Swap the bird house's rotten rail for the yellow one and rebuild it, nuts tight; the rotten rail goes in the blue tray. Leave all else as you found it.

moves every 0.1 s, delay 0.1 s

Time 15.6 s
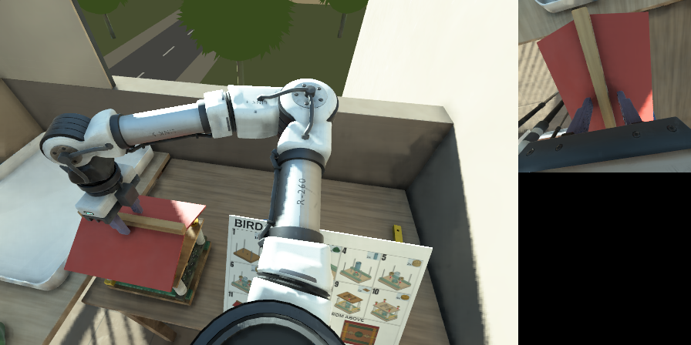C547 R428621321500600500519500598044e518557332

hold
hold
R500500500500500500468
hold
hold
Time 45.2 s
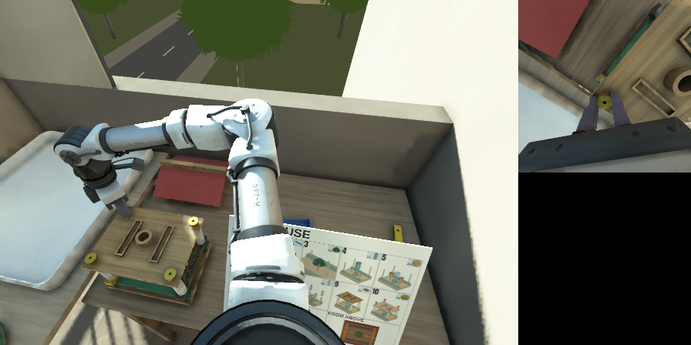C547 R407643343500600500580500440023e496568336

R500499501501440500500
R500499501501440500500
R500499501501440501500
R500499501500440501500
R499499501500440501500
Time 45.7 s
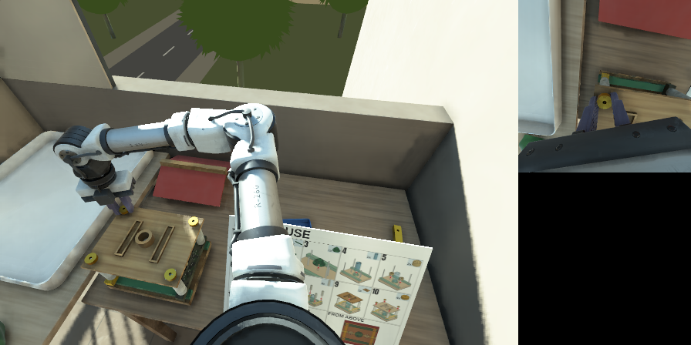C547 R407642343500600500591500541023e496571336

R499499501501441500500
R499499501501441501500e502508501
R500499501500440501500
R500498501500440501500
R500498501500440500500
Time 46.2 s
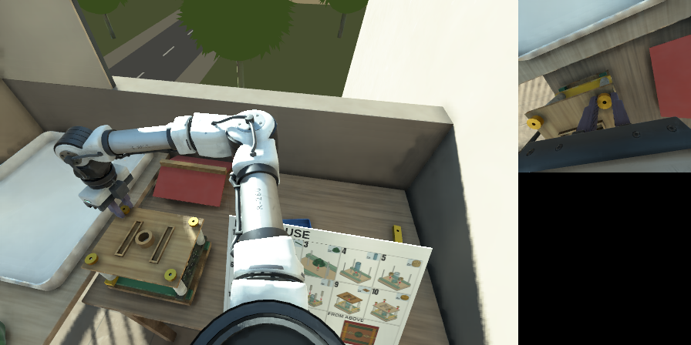C547 R407643343500600500509500600023e497574336

R499498501500440500500
R499498501500440501500
R500498501500440501500
R500498501501440501500
R500498501501440501500
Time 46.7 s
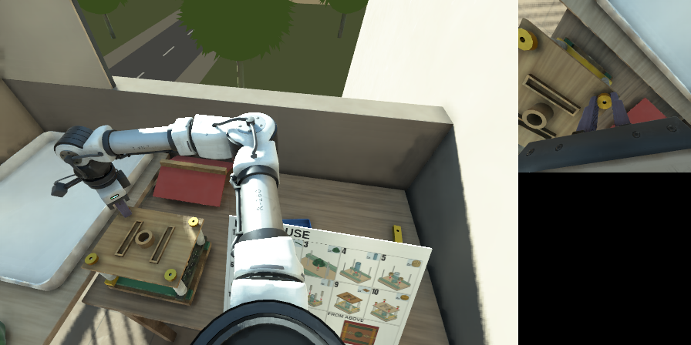C547 R407643343500600499418501557023e497575336

R500498501501440500500
R500498501501440500500
R500498501500440500500
R500498501500440500500
R500498501501443501500
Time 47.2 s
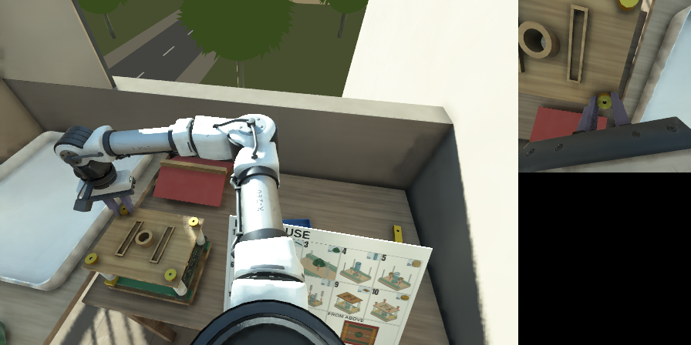C547 R407643343500600499410500456023e497576336

R500499500501458500500
R500500500500476500500
R500500500500490500500
R500500500500497500500
hold
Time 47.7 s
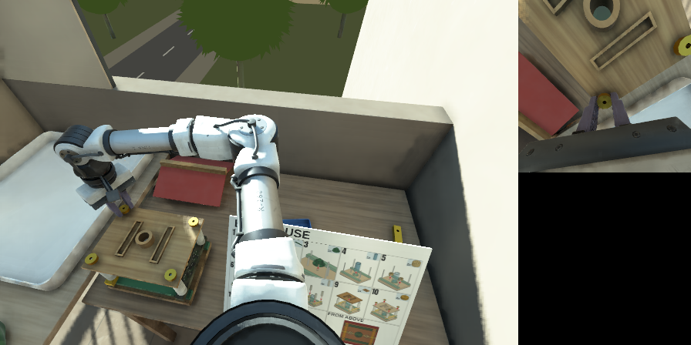C547 R407642343500600500445500417023e497576337

hold
R500490500500501500500
R501481501500504500500
R502482503500513500500
R503491505500524500500
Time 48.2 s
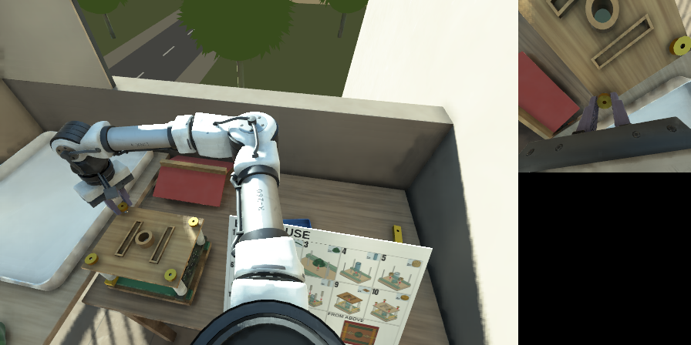C547 R407638343500600500441500419023e497573336

R505499508500536500500e504500500
R506502510500544500500e506502500
R507503511500549500500
R507503511500550500500
R507503511500551500500
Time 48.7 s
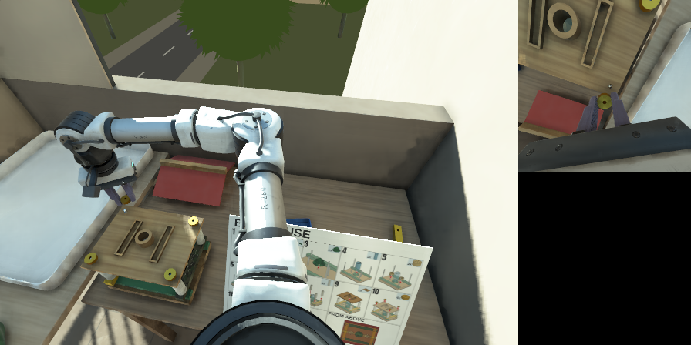C547 R410636348500600500403501477023e500572336

R507503511500551500500
R508503511500551500500
R508503511500550501500
R507503511500551501500
R507502511500551500500
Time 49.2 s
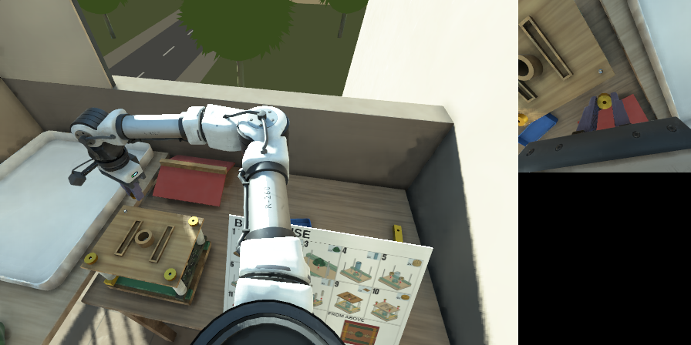C547 R414638354500600500422500562023e503571336

R507502511499551500500
R507503512500551500500
R507503512500551500500
R507503511500551500500
R507504511500551500500
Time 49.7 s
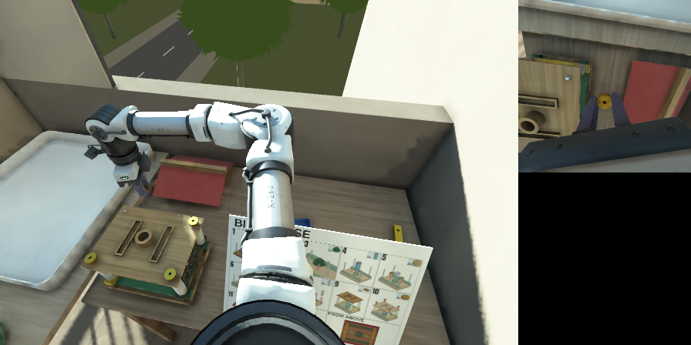C547 R417640359500600500501500600023e504570336

R507507511500550500500
R507515510500547500500e502508501
R506526509500543500500
R504540507500533500500
R503551505500522500500
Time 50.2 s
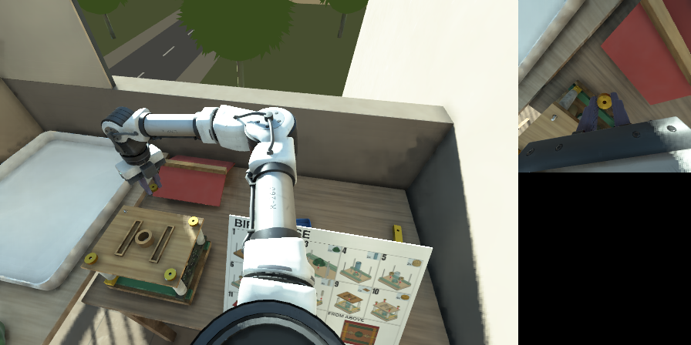C547 R421648365500600500574500567023e505575336

R501557503500511500500
R500557502
R500551500
R500542499
R500528500
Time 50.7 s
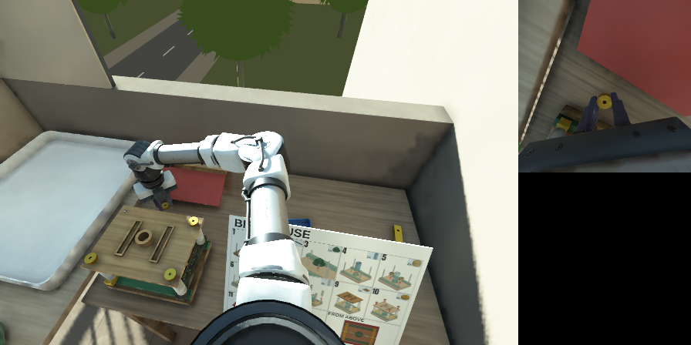C547 R421675365501600500583500556023e502589336

R500517500
R500508500
R500503500
hold
hold
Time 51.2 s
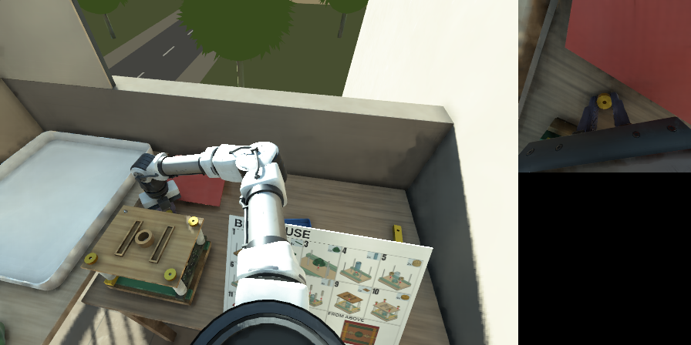C547 R421682365500600500583500556023e501592336

R500500500500501500519
hold
R500500500500500500500
hold
hold
hold
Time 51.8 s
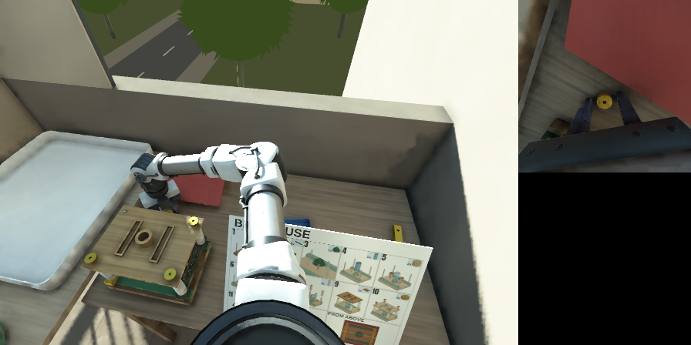C547 R421682366500600500583500556042e501592336

R500487500
R500473500
R500457500
R500448499
R500442500
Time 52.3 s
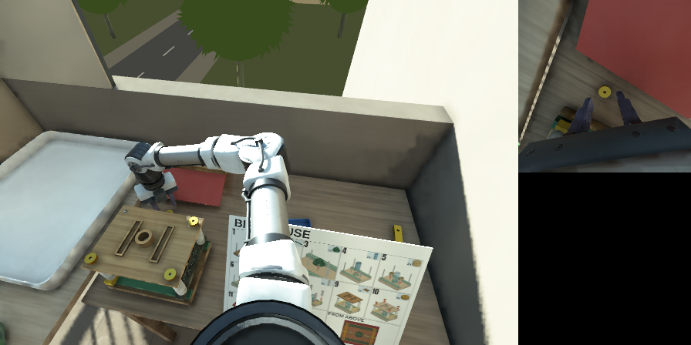C547 R421667365500600500583500556042e504583337

R500441498
R498442493500504500500
R495445485500509500500
R490454472499518500500
R486465460499526500500
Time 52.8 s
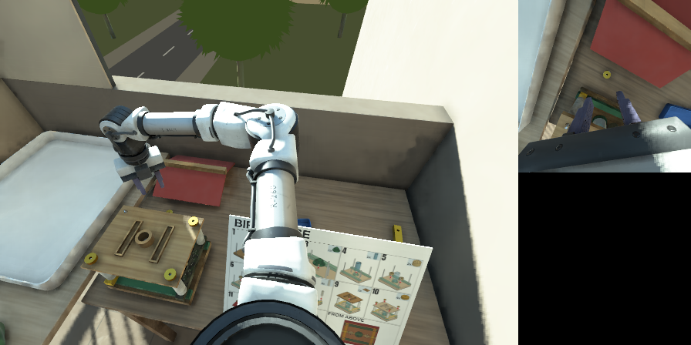C547 R419638360500600500590500544042e506567336

R482478451500531500500
R480488447500534500500
R479495444499536500500
R479497444499537500500e479491498
R480497444499537500500
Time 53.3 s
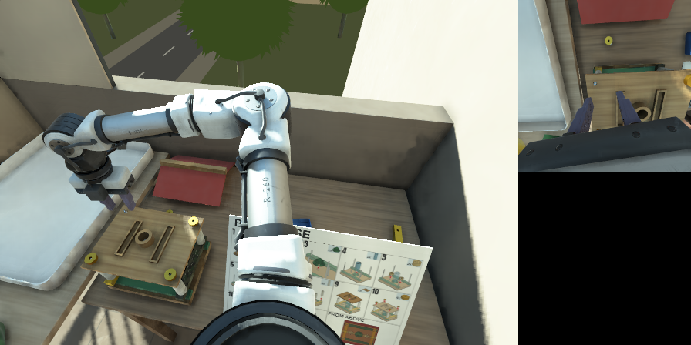C547 R409632333500600501599500486042e499559334

R480497445499536500500
R482499450499533500500
R484501458500528500500
R490508473500518500500
R495513486499509500500
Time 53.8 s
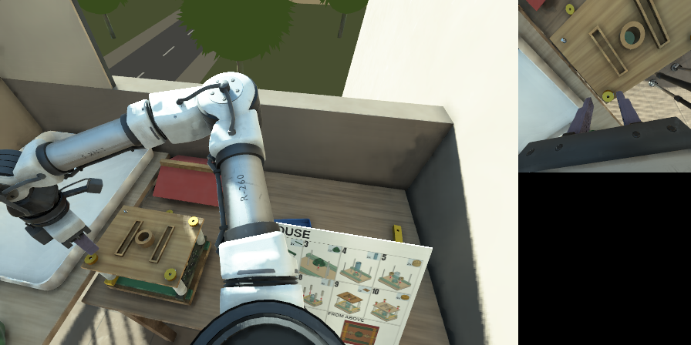C547 R401632310500600501579500439042e487554332

R499511496499504500500
R499505499
hold
hold
hold
R500508500
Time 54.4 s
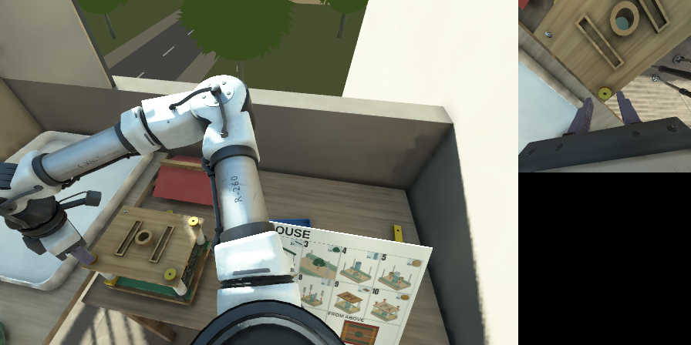C547 R400635309500600500577500436042e486556332

R500517499
R500521499
R499517500
R499510500
R500504500
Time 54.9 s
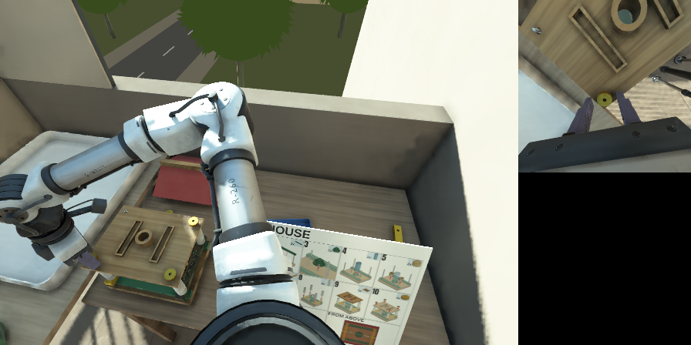C547 R400643308500600500577500436042e484560333

hold
R500500500500500500471
hold
hold
hold
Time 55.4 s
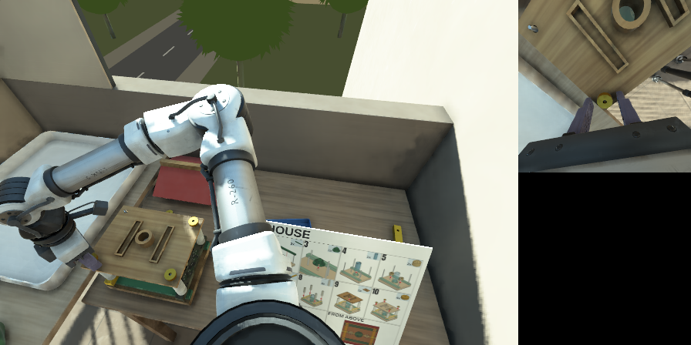C547 R400643308500600500577500436028e484560333

hold
hold
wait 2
R500500500500475501500
R500500501500450501500
R500500501501438500500
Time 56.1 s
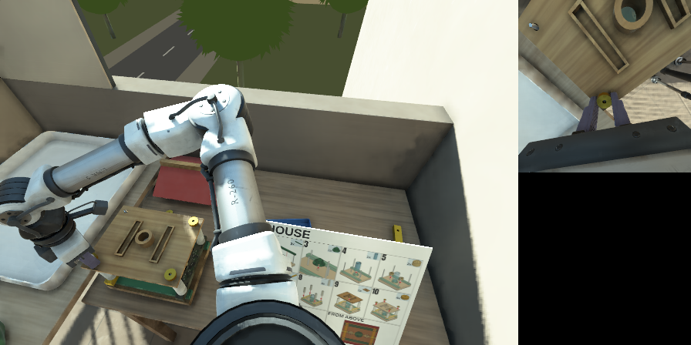C547 R400643308500600500589500455023e485561333

R500500501501437500500
R499500501501436500500
R499500501501436500500
R499499501501437501500
R499499501500437501500
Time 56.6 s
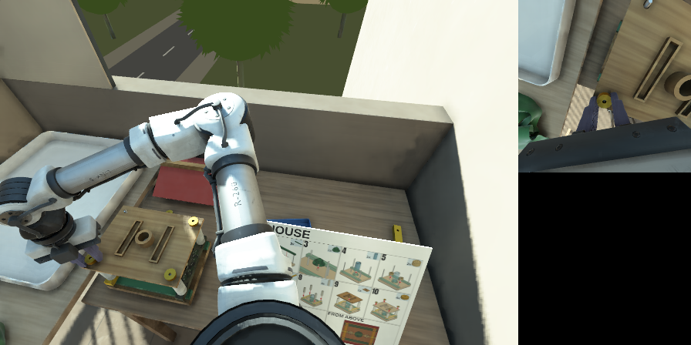C547 R400643308500600500580500561023e485565334

R498499501500437500500
R498499501500437501500
R498499501500437501500
R498499500501436501500
R498499500501436501500
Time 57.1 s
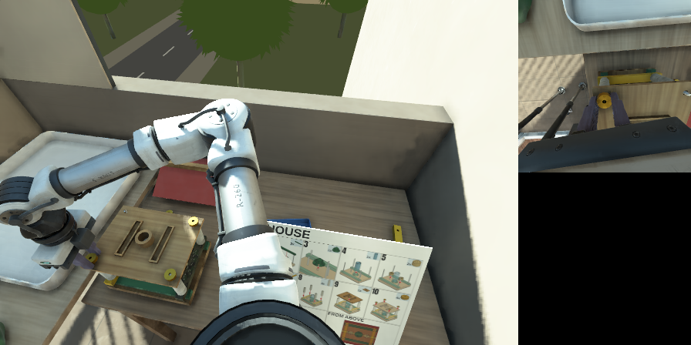C547 R401643308501600500481500598023e486568335

R498499500500437501500
R498499499500437501500
R498499499500436501500
R498500499500436500500
R499500499500437500500
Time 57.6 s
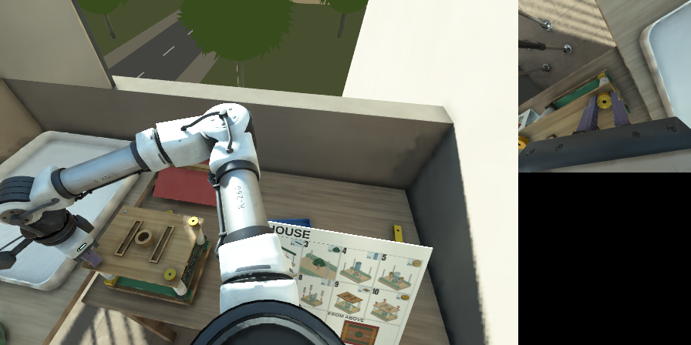C547 R400643309500600500403500525023e486570335

R499500499500437500500
R499500499500436500500
R500499499500436500500
R500499499500440500510
R500500499500456500500
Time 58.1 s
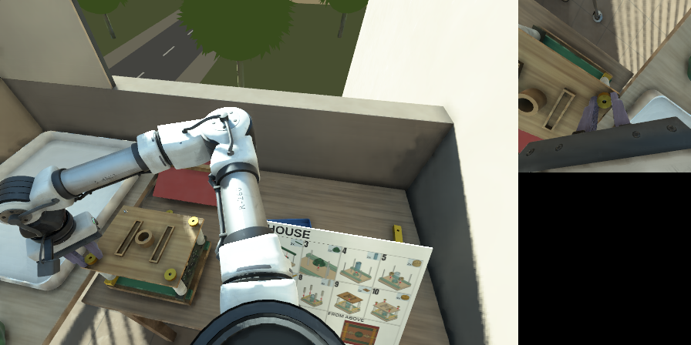C547 R400643309500600500435500424023e486572335

R500500499500479500500
R500500500500514500500
R501500500500544500500
R501500500500560500500e501499500
R500500500500563501500
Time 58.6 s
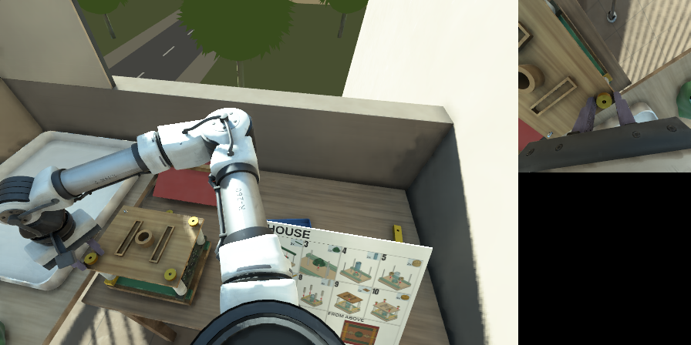C547 R400643308500600500427500431033e486571335

R500500500500563501500
R500499500500564500500
R500499500499564500500
R499500500499563500500
R500501500499563500500
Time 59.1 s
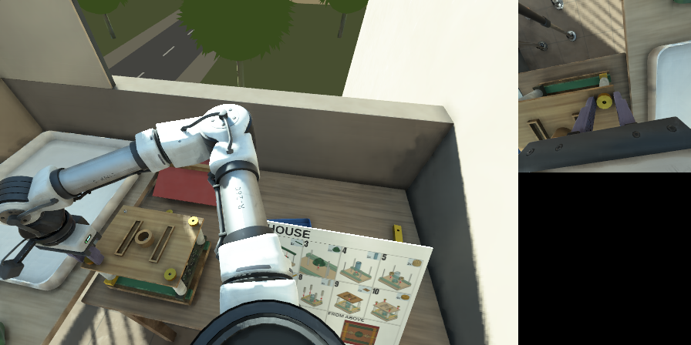C547 R400642308500600500407500536033e486569335

R500500500500563500500
R500500500500563500500e500498500
R500500500500563500500
R500500500500564500500
R500500500500564500500
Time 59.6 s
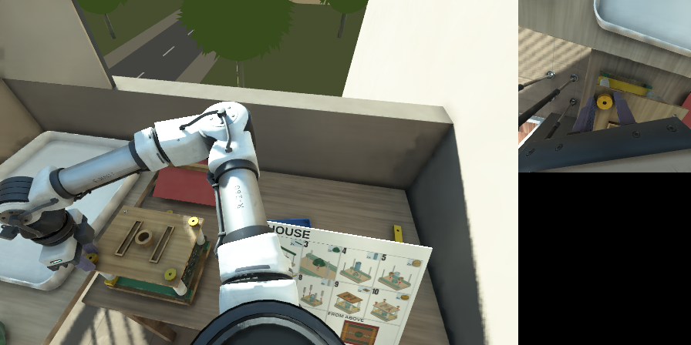C547 R400643308500600500491500600033e485568335

R500500499500563501500
R500500500500563501500
R500500500499563500500
R500500500499563500500
R500500500500563500500
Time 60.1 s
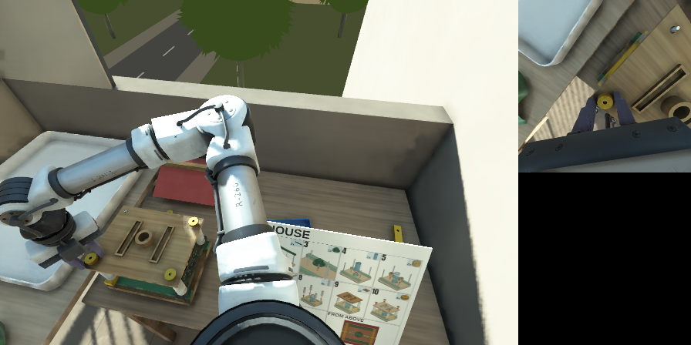C547 R400643308500600500586500551033e485564334

R500500500500563500500
R500499500499563500500
R500500500499560500484
R500500500500544500500
R500500499500521500500
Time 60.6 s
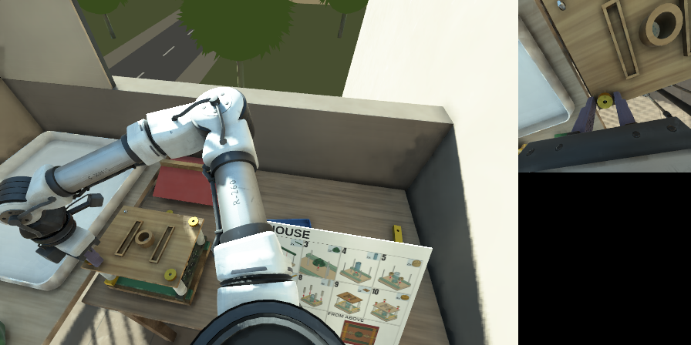C547 R400643309500600500586500449033e484560333

R500500499500486500500
R500500500500456500500
R500500500500440500500
R499500500500437500492
R499500501501437500500
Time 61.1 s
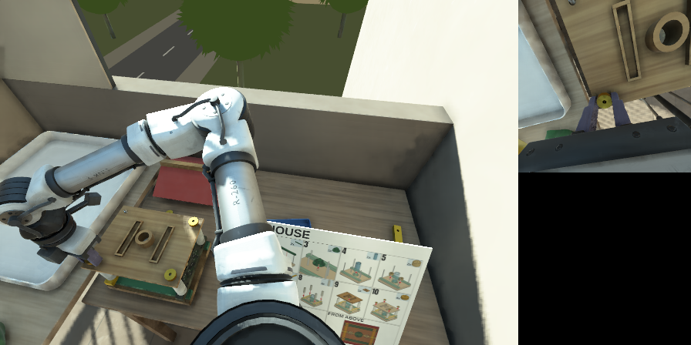C547 R400643308500600500600500498024e485562334

R499500501501437500500
R499500501500437500500
R499500501500436500500
R499500500500436501500
R499500500501437501500
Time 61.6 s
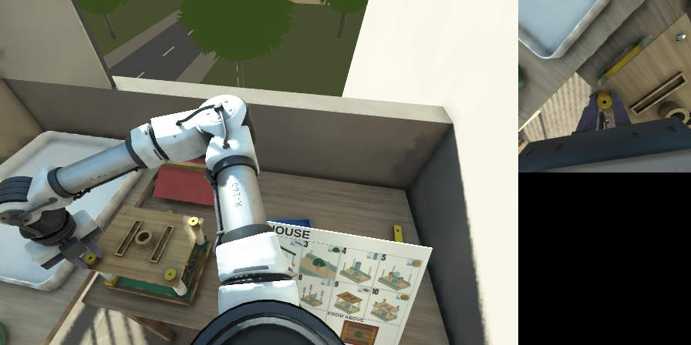C547 R401643308501600500545500589024e485566334

R499500500501437501500
R499500500500437500500e500509501
R499500500500437500500
R499500500500436500504
R499500500500436500500
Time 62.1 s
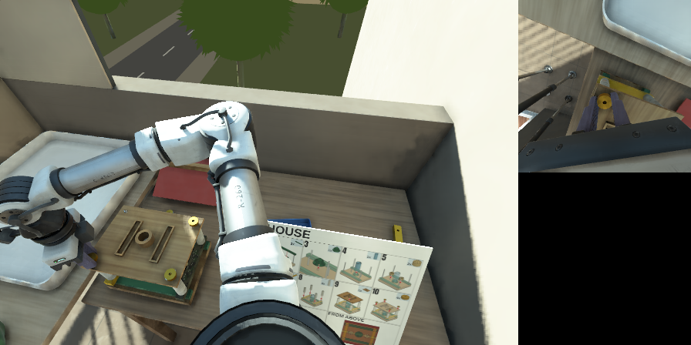C547 R400642308500600500440500580023e486569335

R500500500501437500500
R500500500501437500500
R499500500501437500500
R499500500501437500500
R499500500501436500500
